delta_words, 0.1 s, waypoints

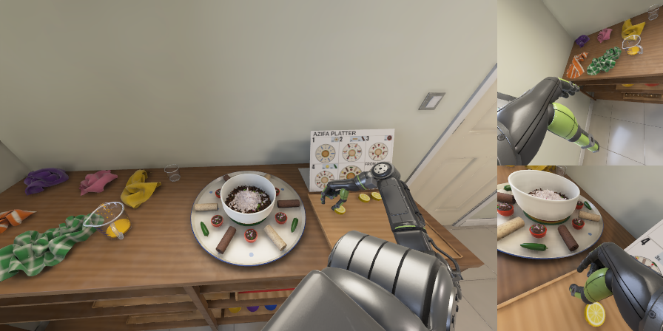R 328 537 446, -25 93 -25, -70 0 72, 14, tips 15 26 124, 15 68 126, 7 43 74, -10 40 66, -21 39 59. L -511 145 -161, 0 100 0, 64 0 -77, 96, tips 15 12 123, 21 -106 124, 4 -106 125, -13 -107 122, -28 -104 102. Base. Head -40 37. Camera 614, 0 60 80, 100 0 0

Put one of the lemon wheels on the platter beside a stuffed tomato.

R right 70 up 3 away 22 tipaway 3 cw 10 tipright 3t500500500i501499500m500500500r500500500l501500499 L left 1 B500500500 E503500
